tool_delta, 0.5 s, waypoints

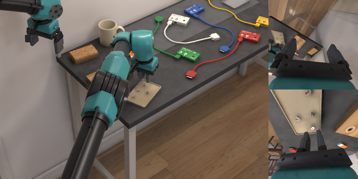R 41 1161 1354, 6 99 12, -90 0 44, 22. L -309 932 1261, 0 100 0, -89 0 45, 94. Camera 1207, 0 67 74, 100 0 0

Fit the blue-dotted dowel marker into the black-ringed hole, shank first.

R502501521
